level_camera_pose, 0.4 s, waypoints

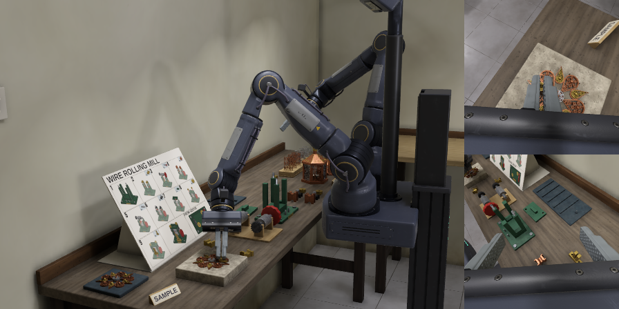R 224 393 2169, -66 61 -45, -50 9 86, 110. L -44 612 1465, -3 73 -69, -100 -2 2, 5. Camera 670, 0 22 98, 100 2 0
R556598792434561455450509586110 L489653616497573431400498502005

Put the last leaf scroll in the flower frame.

L489655616497573432400498502005
